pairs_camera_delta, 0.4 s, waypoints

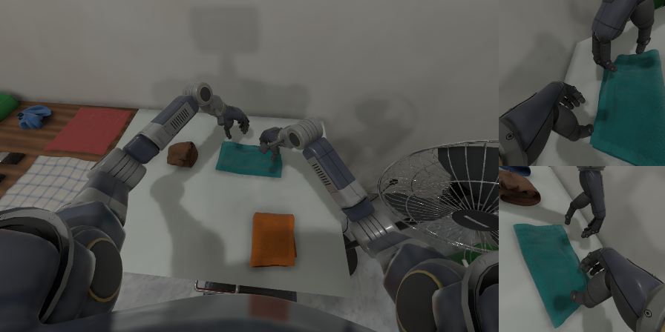R 73 -53 698, -2 54 84, -45 -76 47, 49, tips 15 15 124, 21 79 125, 5 79 125, -13 78 122, -28 81 110. L -50 -133 750, -1 57 82, -86 41 -29, 48, tips 15 -15 125, 21 -78 126, 4 -78 125, -13 -79 122, -28 -80 109. Base. Head 5 57. Camera 1431, 0 -54 -84

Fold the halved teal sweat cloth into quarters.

R: position x=-29 y=+18 z=-7 rotation rx=+0.7 ry=-14.8 rz=-23.9 grip=-1 thumb thumb_x=+0 thumb_y=+0 thumb_z=+0 index index_x=+0 index_y=+0 index_z=+0 middle middle_x=+0 middle_y=+0 middle_z=+0 ring ring_x=+0 ring_y=-1 ring_z=+0 little little_x=+0 little_y=+0 little_z=+0 | L: position x=+29 y=+14 z=-4 rotation rx=+2.5 ry=+10.5 rz=+15.4 grip=+1 thumb thumb_x=+0 thumb_y=+0 thumb_z=+0 index index_x=+0 index_y=+0 index_z=+0 middle middle_x=+0 middle_y=+0 middle_z=+0 ring ring_x=+0 ring_y=+0 ring_z=+0 little little_x=+0 little_y=+0 little_z=+0 | base forward=+0 left=+0 turn_left=+0.0
